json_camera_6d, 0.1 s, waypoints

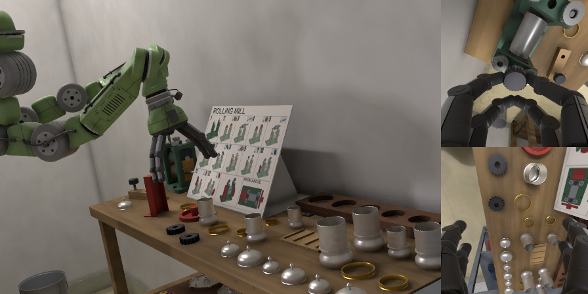R -86 42 1355, 37 92 10, 80 -37 47, 126, tips 18 -74 147, 18 74 147, -18 74 147, -18 -74 147. L -196 -56 1964, 9 97 23, -54 24 -81, 24, tips 19 20 145, 18 -20 146, -18 -4 145, -18 5 145. Base. Camera 430, -17 -97 -16
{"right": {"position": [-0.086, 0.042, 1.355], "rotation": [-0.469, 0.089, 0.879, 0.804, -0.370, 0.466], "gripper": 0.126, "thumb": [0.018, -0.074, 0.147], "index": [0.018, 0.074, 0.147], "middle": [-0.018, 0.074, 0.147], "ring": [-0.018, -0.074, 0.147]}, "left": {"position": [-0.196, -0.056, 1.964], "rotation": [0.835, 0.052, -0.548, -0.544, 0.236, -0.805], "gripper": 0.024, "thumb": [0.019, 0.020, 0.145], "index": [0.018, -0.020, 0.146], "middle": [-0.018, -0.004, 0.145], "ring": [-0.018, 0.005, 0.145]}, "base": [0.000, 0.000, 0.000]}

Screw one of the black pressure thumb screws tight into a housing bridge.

{"right": {"position": [-0.086, 0.042, 1.355], "rotation": [-0.468, 0.093, 0.879, 0.804, -0.368, 0.467], "gripper": 0.126, "thumb": [0.018, -0.074, 0.147], "index": [0.018, 0.074, 0.147], "middle": [-0.018, 0.074, 0.147], "ring": [-0.018, -0.074, 0.147]}, "left": {"position": [-0.193, -0.057, 1.968], "rotation": [0.664, 0.115, -0.739, -0.740, 0.241, -0.628], "gripper": 0.009, "thumb": [0.018, -0.014, 0.126], "index": [0.018, 0.027, 0.114], "middle": [-0.018, 0.038, 0.109], "ring": [-0.018, -0.038, 0.109]}, "base": [0.000, 0.000, 0.000]}
